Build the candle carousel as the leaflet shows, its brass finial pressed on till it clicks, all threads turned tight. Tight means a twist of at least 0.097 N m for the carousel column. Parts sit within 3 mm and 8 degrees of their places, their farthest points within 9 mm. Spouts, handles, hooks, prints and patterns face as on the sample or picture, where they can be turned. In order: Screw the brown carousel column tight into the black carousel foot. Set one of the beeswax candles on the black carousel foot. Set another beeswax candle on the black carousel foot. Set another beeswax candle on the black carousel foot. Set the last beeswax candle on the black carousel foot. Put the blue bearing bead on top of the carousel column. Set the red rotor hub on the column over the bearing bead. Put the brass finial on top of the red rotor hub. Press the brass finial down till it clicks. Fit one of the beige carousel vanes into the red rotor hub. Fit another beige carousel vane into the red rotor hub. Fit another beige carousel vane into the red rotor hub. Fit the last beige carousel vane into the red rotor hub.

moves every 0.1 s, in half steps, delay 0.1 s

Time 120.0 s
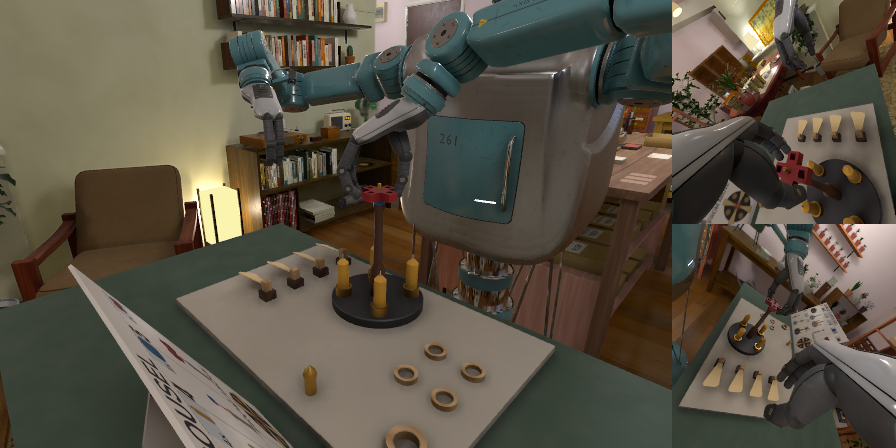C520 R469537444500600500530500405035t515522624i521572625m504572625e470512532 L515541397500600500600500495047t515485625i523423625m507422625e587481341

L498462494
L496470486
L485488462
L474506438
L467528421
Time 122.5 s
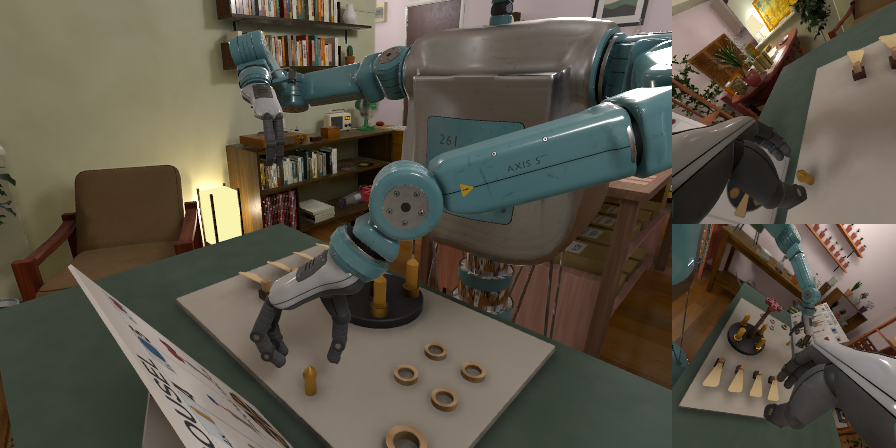C520 R469537444500600500530500405035t515522624i521572625m504572625e470512532 L490577345500600500600500496048t515485625i523423625m507422625e583507340

L501532502
L500540500t500494500i500505500m500505500
L500538500i500501500m500501500
L500528500t501494499i500502500m500503499
L502518499t500499500i501500500m500501500
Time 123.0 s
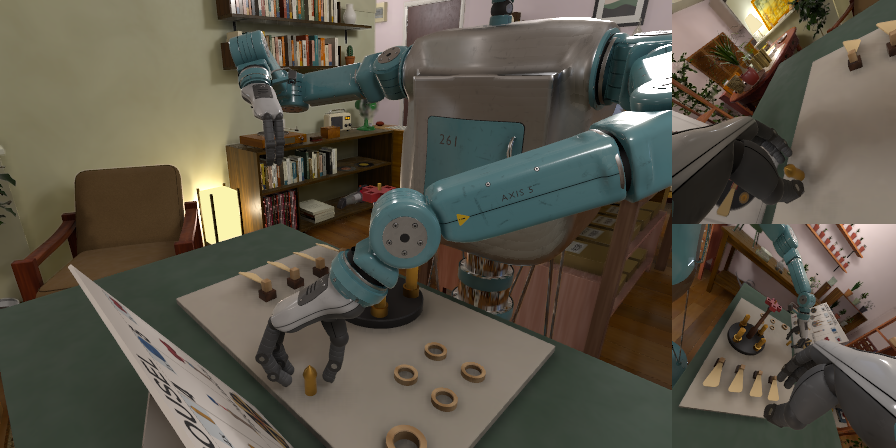C520 R469537444500600500530500405035t515522624i521572625m504572625e470512532 L490586345500600500600500496034t515477624i523428625m507428625e582513341

L499510498t500495499i500503500m500503500
L500506500t500502500i500501500m500500501
Lt500502500
hold
hold
Lt500496500i500504500m500506499
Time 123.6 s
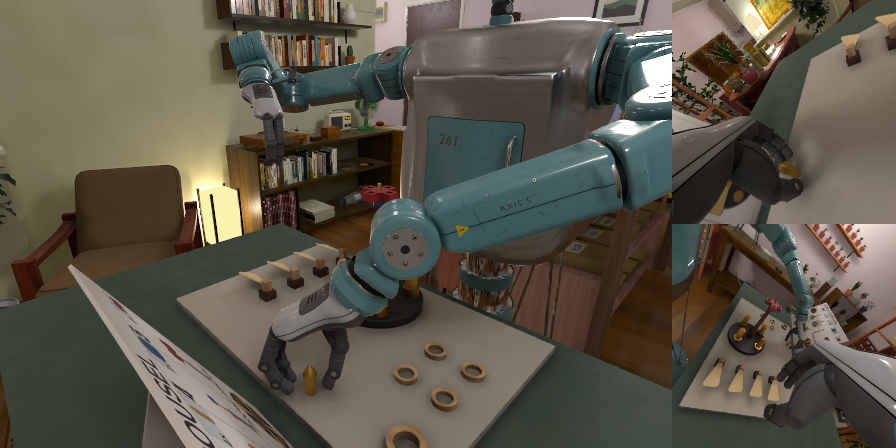C520 R469537444500600500530500405035t515522624i521572625m504572625e470512532 L490587345500600500600500496033t515477624i524430625m507429626e582514342

hold
Lt500496500i500505500m500506500
Lt500496500i500505500m500505500
Li500505500m500505500
Lt500497500i500505500m500505500
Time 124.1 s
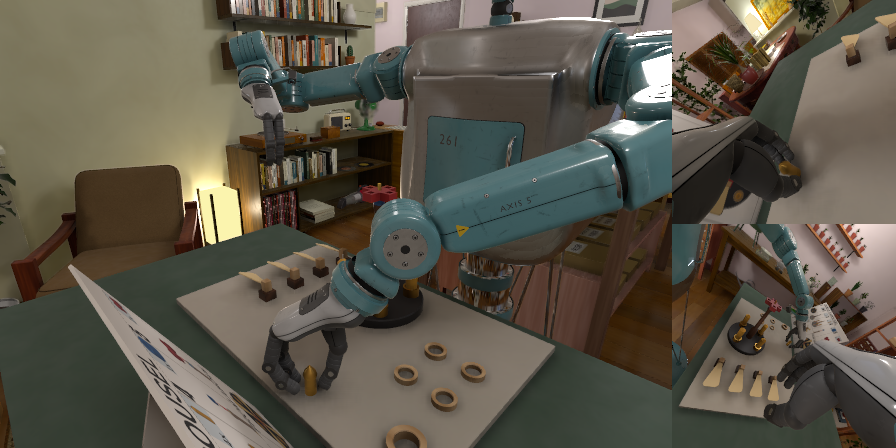C520 R469537444500600500530500405035t515522624i521572625m504572625e470512532 L490587345500600500600500496019t515471624i524437625m507438625e582514342

Lt500496500i500505500m500505500
Li500505500m500505500
Lt500496500i500505500m500505500
Lt500501500i500505500m500505500
Lt500499500i500502500m500501500
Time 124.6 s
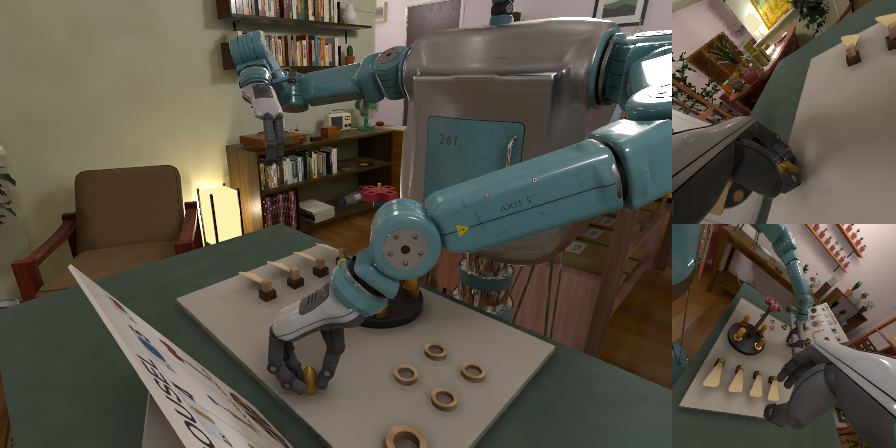C520 R469537444500600500530500405035t515522624i521572625m504572625e470512532 L490587345500600500600500496010t515469625i524444626m507444626e582513342

Lt500490497i499503498m499504497
Lt502480494i498506497m499507496
Lt502475491i498510496m499510495
L500490500i498511496
L501474502i498512496m499511495
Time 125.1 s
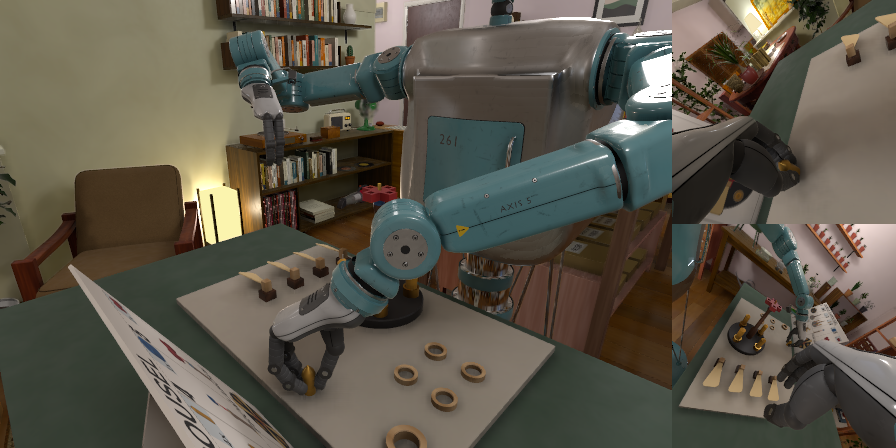C520 R469537444500600500530500405035t515522624i521572625m504572625e470512532 L490586345500600500600500496006t515465624i524444625m506445625e582513341

L503450505i497512495
L507426514e516448487
L513410527
L520406537
L524410547
